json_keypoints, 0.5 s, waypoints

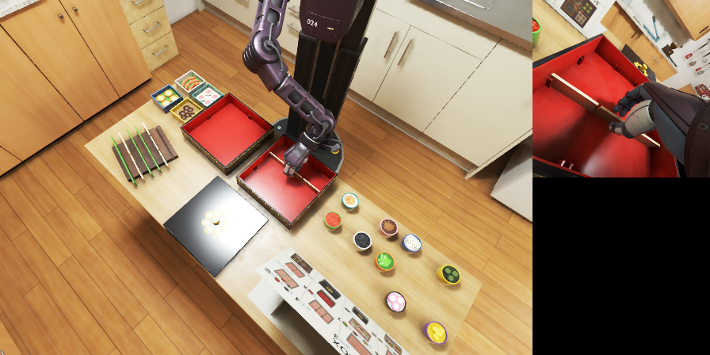R 493 101 38, 6 -4 -100, 92 -38 7, 18, tips 13 24 105, 20 55 106, 6 55 106, -8 33 54, -18 32 48. Base. Camera 953 211 879, -42 -19 -89, -45 89 2
{"arm": {"points": [485.7, 106.0, 158.1, 475.1, 108.3, 37.1, 510.0, 94.0, 39.7], "thumb": [13.0, 24.1, 104.9], "index": [19.8, 54.5, 105.6], "middle": [5.8, 54.6, 105.6], "ring": [-8.1, 32.9, 54.1], "little": [-17.6, 32.5, 48.0]}, "base": [0.0, 0.0, 0.000]}

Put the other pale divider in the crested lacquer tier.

{"arm": {"points": [485.7, 106.5, 273.5, 475.3, 108.9, 152.5, 510.0, 94.6, 155.1], "thumb": [13.0, 24.3, 104.9], "index": [19.7, 54.3, 105.5], "middle": [5.8, 55.4, 105.8], "ring": [-8.1, 33.1, 54.7], "little": [-17.7, 32.5, 49.4]}}
